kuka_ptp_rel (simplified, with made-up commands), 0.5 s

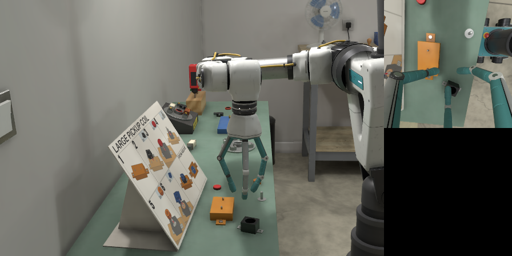R joints 91 16 -81 111 -93 98 124, 374 73 76, 2 2 -100, -87 49 -1, 43, tips 0 -28 200, 24 14 200, -24 14 200. Torso joints 273. Camera 427 1146 583, 6 -95 -30, -100 -5 -5

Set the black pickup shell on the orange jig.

PTP_REL {A1 -0.95, A2 -7.50, A3 -2.99, A4 -5.96, A5 -1.77, A6 -1.69, A7 -2.81}
GRIP(43.3)
